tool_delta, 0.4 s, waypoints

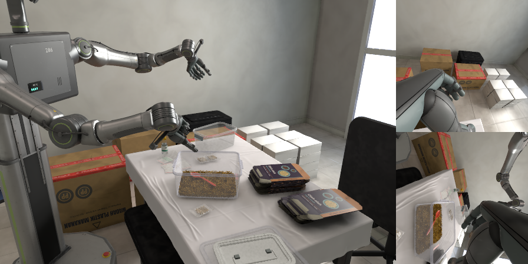R -40 456 1062, 62 71 34, -49 0 87, 46, tips 18 12 148, 18 99 149, 7 52 88, -12 48 79, -25 46 71. L 45 324 1859, 67 72 19, 47 -21 -86, 64, tips 18 -15 148, 25 -97 149, 5 -97 149, -15 -98 145, -33 -100 130. Camera 785, 0 36 93, 100 1 0

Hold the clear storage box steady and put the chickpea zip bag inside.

R574500575500500500499t500501500i500501500m500500500r500500500l500500499 L430479575500500500499t500500500i500500500m500501500r500501500l500500500
